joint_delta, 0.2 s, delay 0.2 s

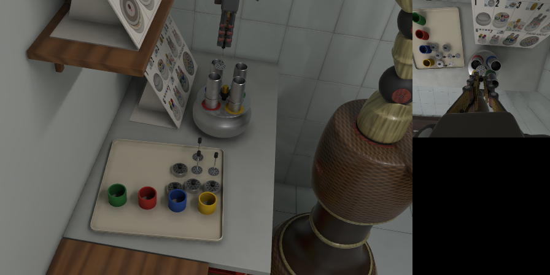R joints 23 8 19 83 0 70 -13, 562 -226 384, 0 1 -100, -19 -98 -1, 10. Torso joints 251. Camera 883 1023 1168, -17 -70 -69, -98 15 9

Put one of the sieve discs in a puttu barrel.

R552534498471492497459490
